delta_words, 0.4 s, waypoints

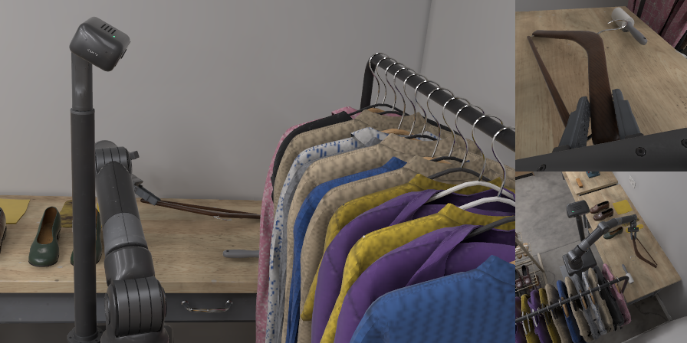R -270 801 1969, 87 45 -21, -8 -30 -95, 31. Camera 1782, 2 33 94, 100 -7 0

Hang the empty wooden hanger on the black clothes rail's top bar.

R right 18 up 89 near 6 tipnear 24 ccw 12 tipright 1 close 31
